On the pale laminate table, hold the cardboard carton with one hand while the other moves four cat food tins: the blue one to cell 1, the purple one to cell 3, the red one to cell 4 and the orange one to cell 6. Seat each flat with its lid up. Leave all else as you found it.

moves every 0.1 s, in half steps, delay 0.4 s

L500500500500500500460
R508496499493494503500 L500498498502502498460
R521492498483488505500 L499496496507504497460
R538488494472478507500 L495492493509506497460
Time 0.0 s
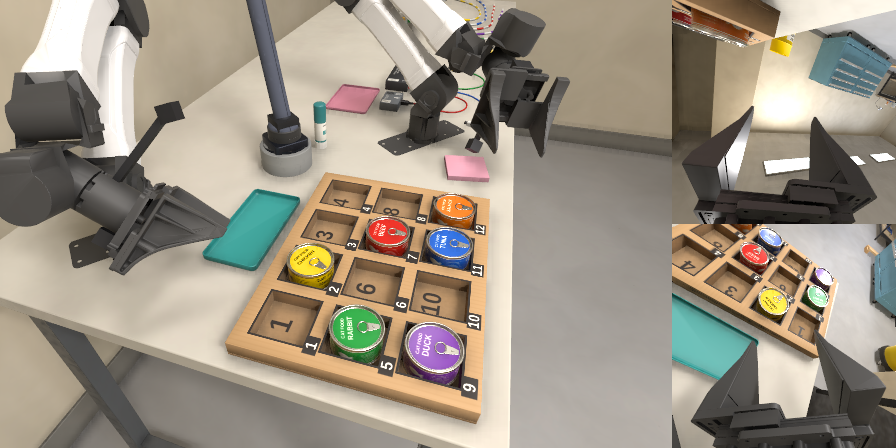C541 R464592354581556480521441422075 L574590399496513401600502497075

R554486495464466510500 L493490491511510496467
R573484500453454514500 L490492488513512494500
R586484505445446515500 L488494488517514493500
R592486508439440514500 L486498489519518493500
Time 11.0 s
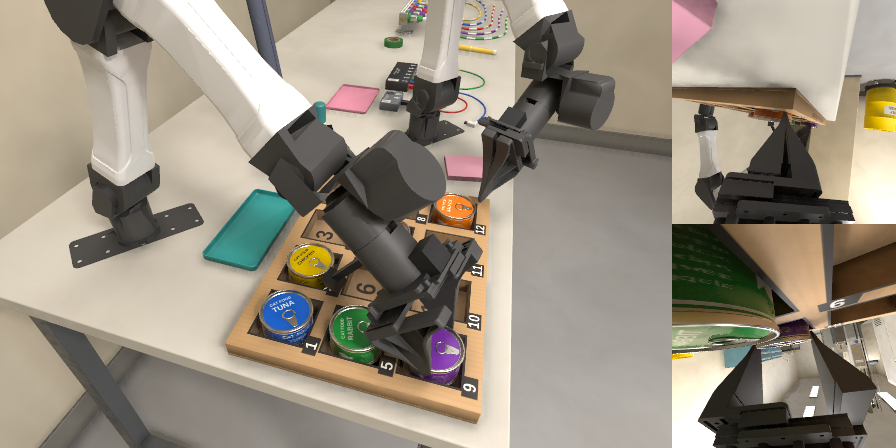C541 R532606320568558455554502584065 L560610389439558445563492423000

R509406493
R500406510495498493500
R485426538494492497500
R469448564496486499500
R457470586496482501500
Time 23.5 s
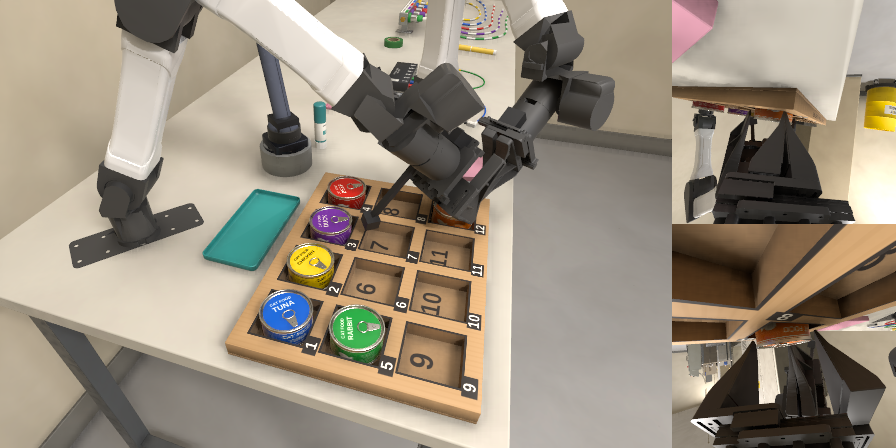C541 R553606387575559531457507590075 L560610389439557445563493423000

R506460499501498494500
R510428500501498492500
R510404500
R501402492502506490500
R484420477503516492500
R472442463503528494500
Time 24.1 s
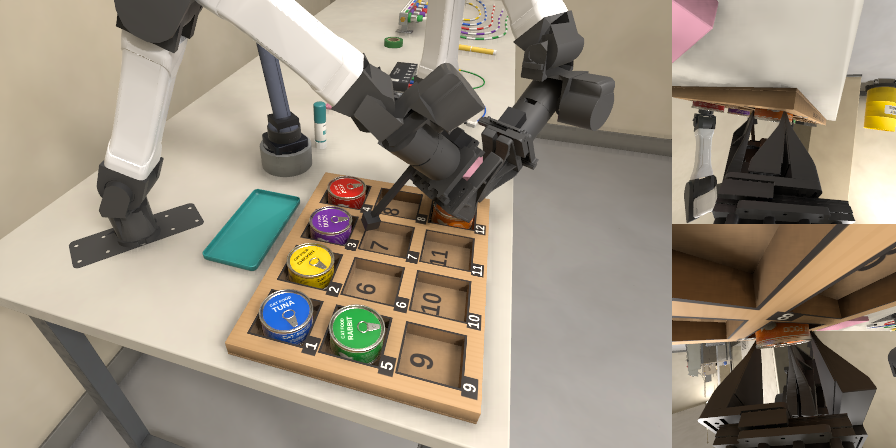C541 R553605387574559531457507590065 L560610389439557445563493423000

R466462451505534495500
R461476446505538495500
R459484446505540495500
R459484446505540495500
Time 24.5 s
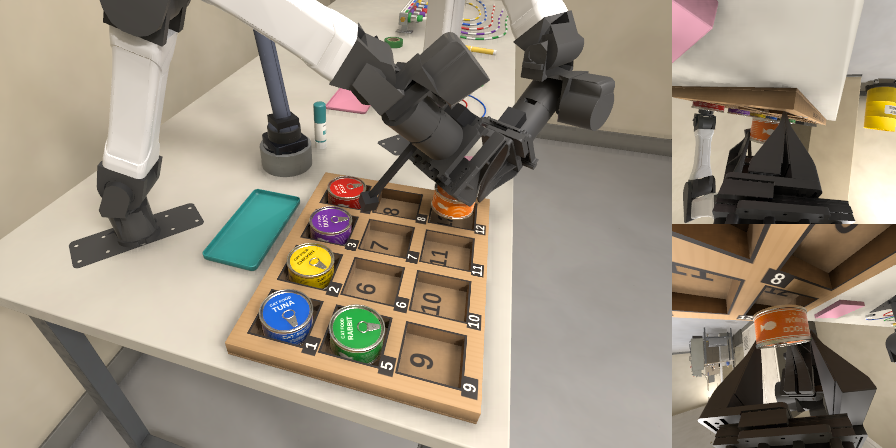C541 R552597386574560530459506591065 L560610389439557445563493423000

R461478446505538493500
R459476446505538493500
R454480447505540495500
R454484447505540497500
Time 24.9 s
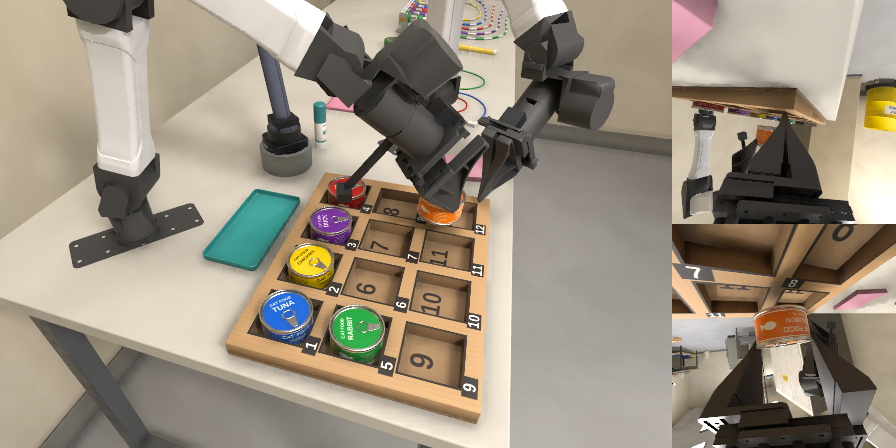C541 R543593377579560512483503598065 L560610389439557445563493423000

R454488447505540497500
R453488445503540496500
R450490447502540498500
R452490449502538498500
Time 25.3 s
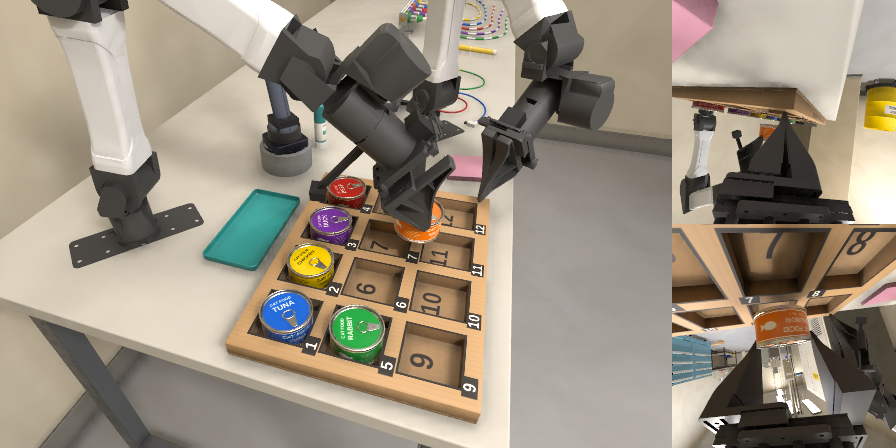C541 R534594367579562494507500600065 L560610389439557445563493423000

R456490452503536496500
R466502460507530497500
R483520469510520500500
R496532479510512502500
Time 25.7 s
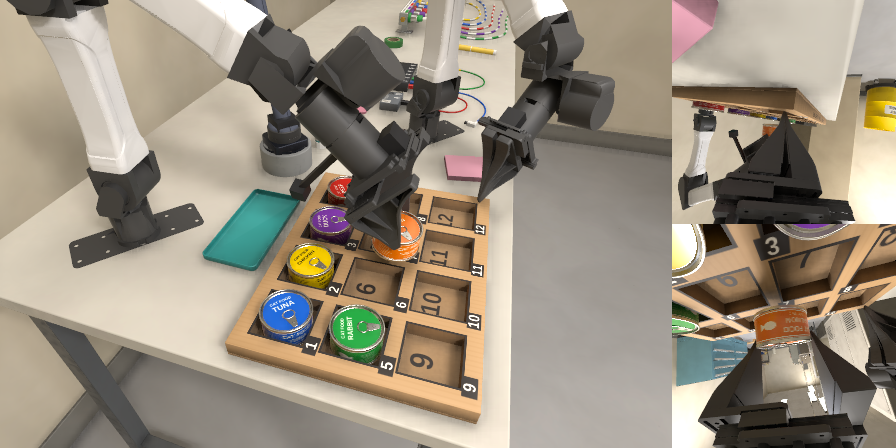C541 R526594359575563479529498596065 L560610389439557445563493423000

R502538486510506502500
R503532494508504501500
R503518496
hold
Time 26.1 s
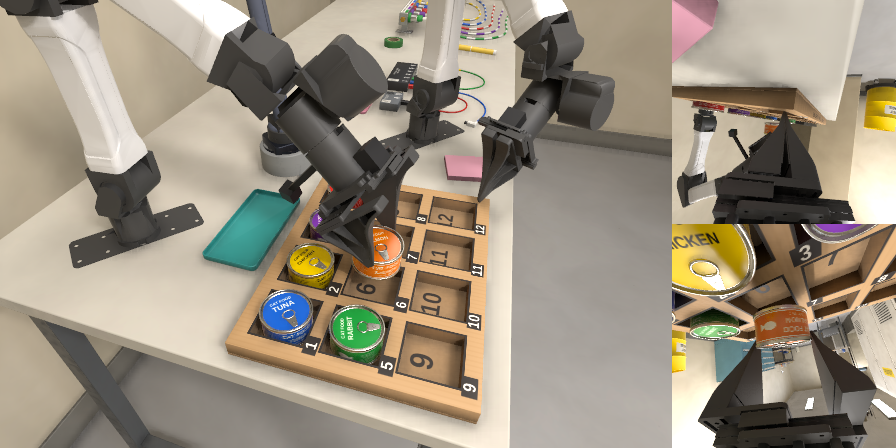C541 R518596350568565466549494587065 L560610389439557445563493423000

hold
R515496484501498496500
R523492474497498493500
R518494481489500492500
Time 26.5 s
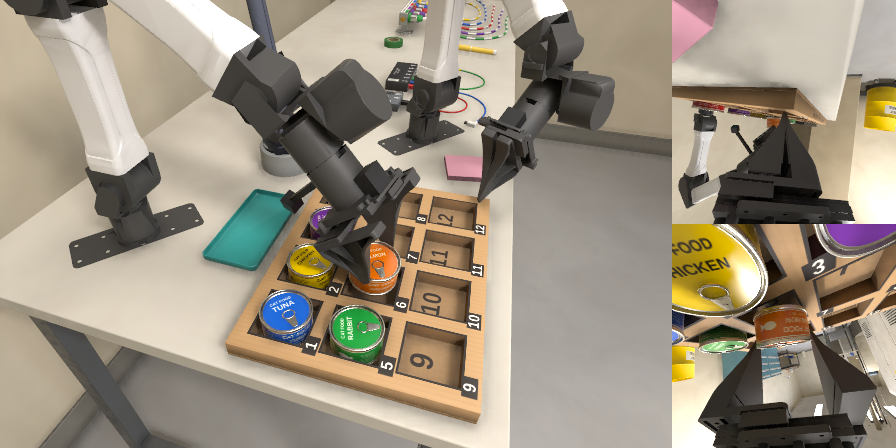C541 R518601349565568467551492585065 L560610389439557445563493423000

R509494495484500487500
R504500501480502484500
R502500502478502484500
R497502504480502486500
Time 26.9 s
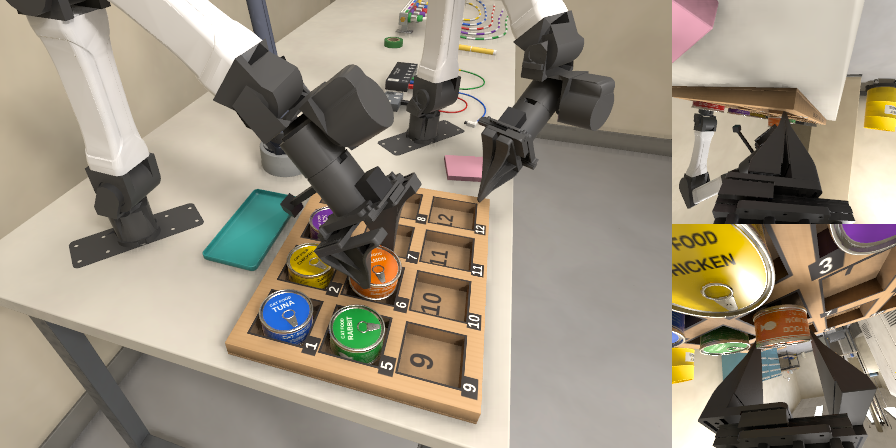C541 R518602347565569468551492586065 L560610389439557445563493423000

R493506505485500491500
R491506503
R493506503496500499500
R494506501
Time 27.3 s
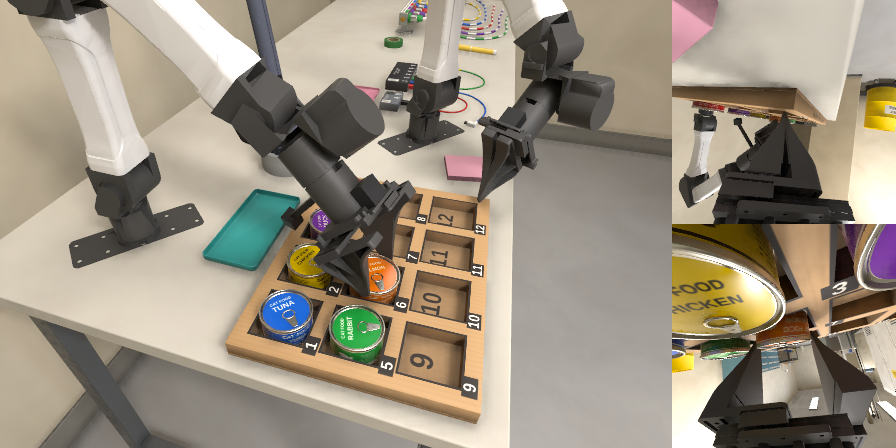C541 R518605348567563462551498586065 L560610389439557445563493423000

hold
R494506501498500502510
L502544535523498496500
R494502501 L499530528518498499500
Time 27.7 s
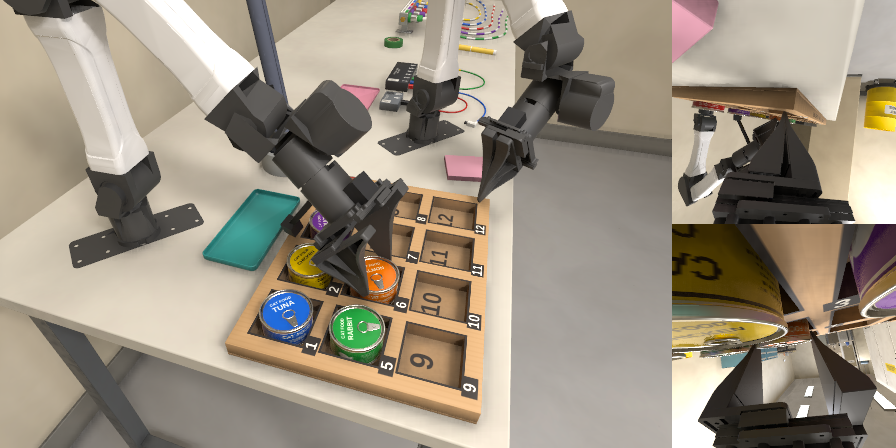C541 R517606349570558458551500586065 L560610389439557445563493423000

R498478500498500500500 L504492515511498498500
R502450500 L506450501503498496540
R498422502498500498500 L511412496497498493540
R489402504 L511392494495498491540
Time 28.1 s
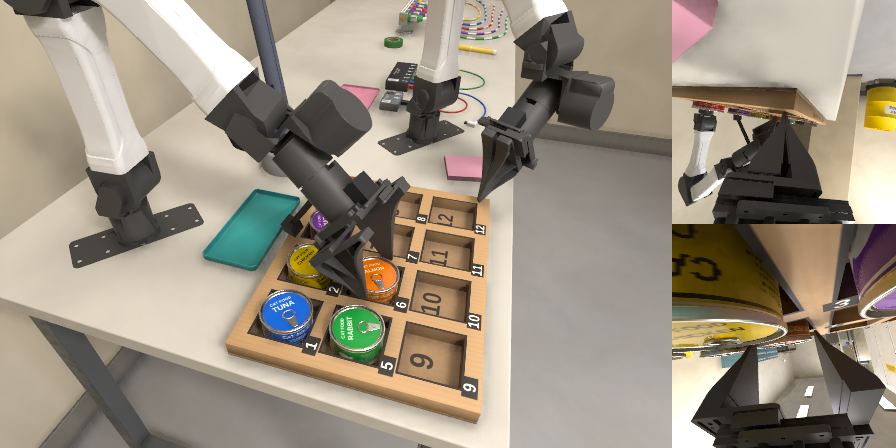C541 R517606349570558458551501586075 L560610389439557445563493423000

R465402512 L506400499497500493539
R450416518499502496500 L506422503
R448436517 L501456504
R459452513 L502478502
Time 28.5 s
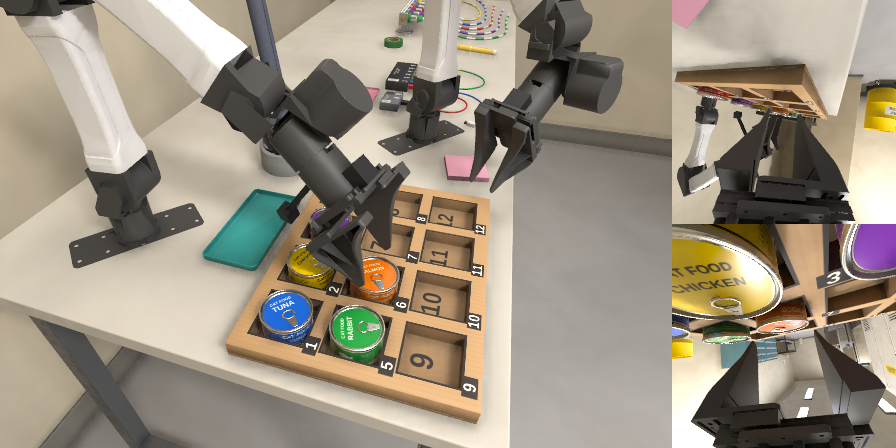C541 R516598349569559458551501586075 L559599389438556445563494423046

R476468510
R491478505 L506490501
hold
hold
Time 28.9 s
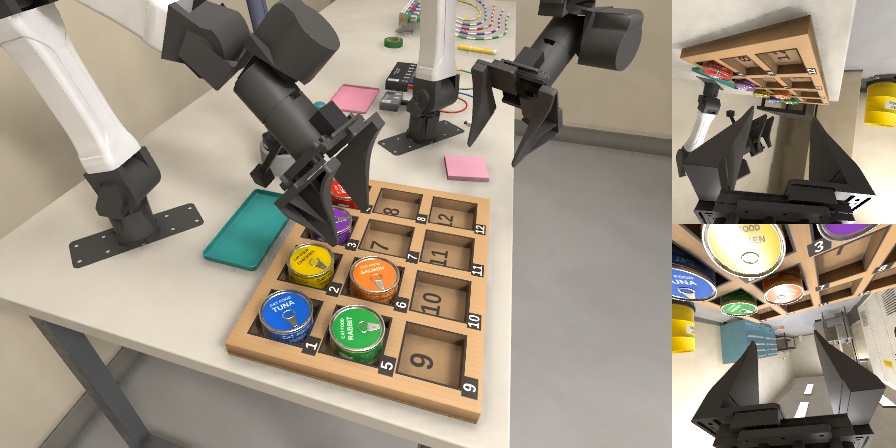C541 R507585352570558458551501586075 L559587389438557445563494423074

hold
hold
hold
hold
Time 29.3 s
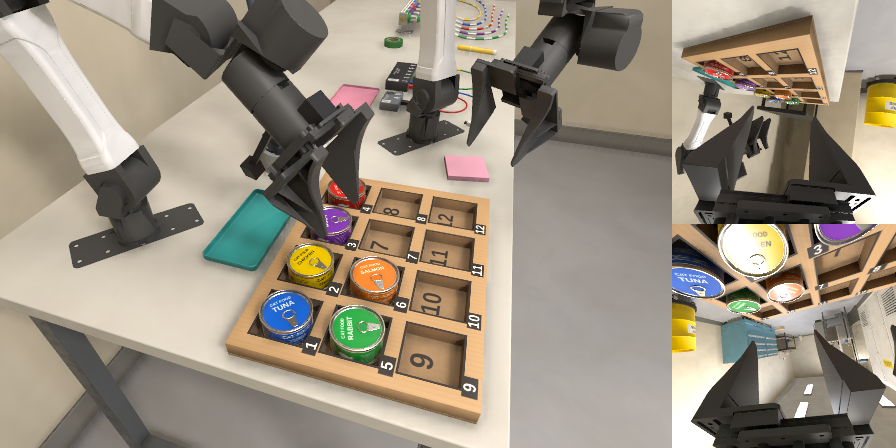C541 R505583353569558458551501586075 L559587389438557445563494423074

hold
hold
hold
hold
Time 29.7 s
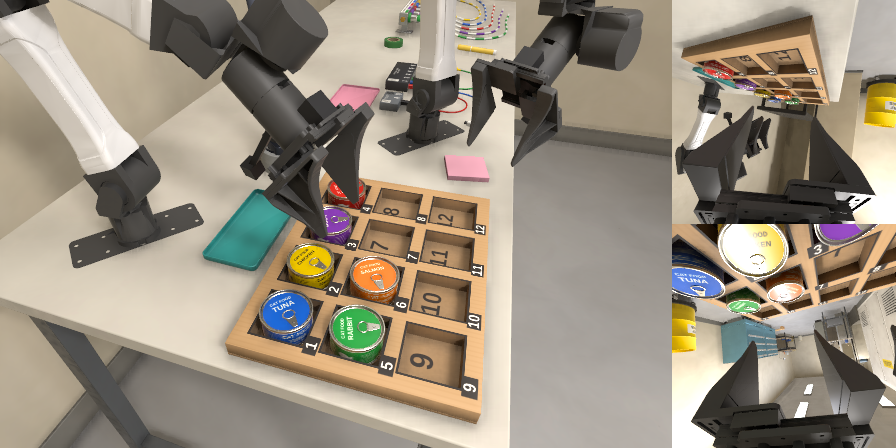C541 R505583353569558458551501586075 L559587389438557445563494423074

hold
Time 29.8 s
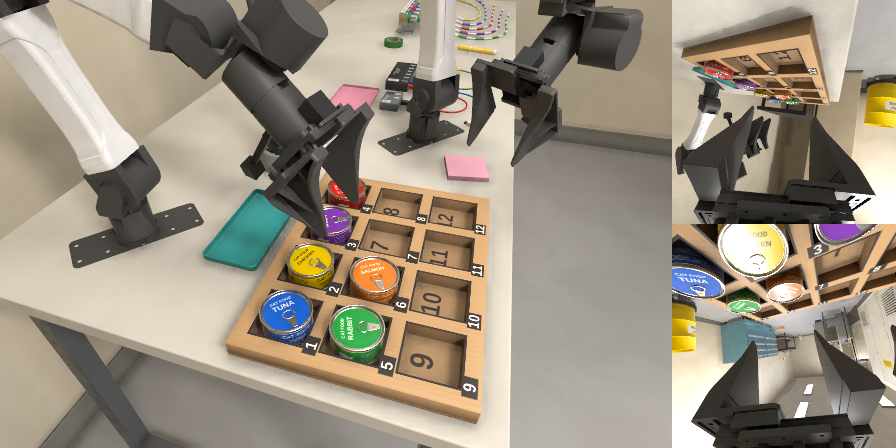C541 R505583353569558458551501586075 L559587389438557445563494423074

hold
hold
hold
R500486500
done
